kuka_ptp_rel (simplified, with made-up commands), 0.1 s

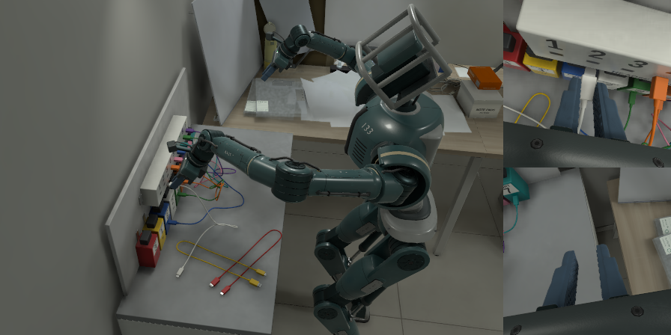R joints 35 78 -10 117 74 -87 28, 461 -408 260, 57 -1 -82, 0 -100 1, 22. L joints 109 28 -115 76 83 -56 54, 668 171 202, 57 1 -82, 1 -100 0, 15. Torso joints 383. Base. Camera 318 1189 1175, 9 -75 -65, -99 -13 2

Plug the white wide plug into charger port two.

L: PTP_REL {A1 -0.28, A2 -0.30, A3 0.11, A4 -0.73, A5 0.14, A6 0.08, A7 -0.41}
L: GRIP(0.0)
